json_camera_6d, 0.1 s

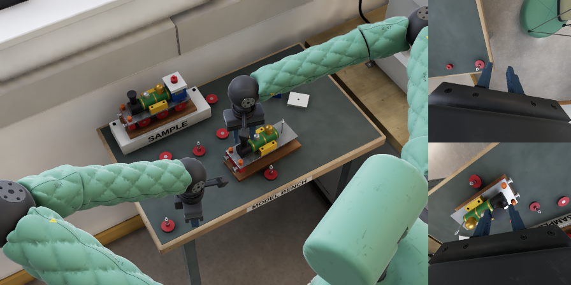R 89 -16 1732, 4 58 81, -97 20 -10, 37. L -54 201 1562, 4 58 81, 12 80 -58, 31. Base. Camera 1552, -4 -59 -81
{"right": {"position": [0.089, -0.016, 1.732], "rotation": [0.223, 0.785, -0.578, -0.974, 0.205, -0.098], "gripper": 0.037}, "left": {"position": [-0.054, 0.201, 1.562], "rotation": [0.992, -0.122, 0.042, 0.124, 0.804, -0.581], "gripper": 0.031}, "base": [0.000, 0.000, 0.000]}

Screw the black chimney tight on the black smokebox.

{"right": {"position": [0.089, -0.017, 1.732], "rotation": [0.647, 0.602, -0.468, -0.761, 0.543, -0.354], "gripper": 0.037}, "left": {"position": [-0.054, 0.201, 1.562], "rotation": [0.992, -0.123, 0.042, 0.124, 0.805, -0.581], "gripper": 0.031}, "base": [0.000, 0.000, 0.000]}
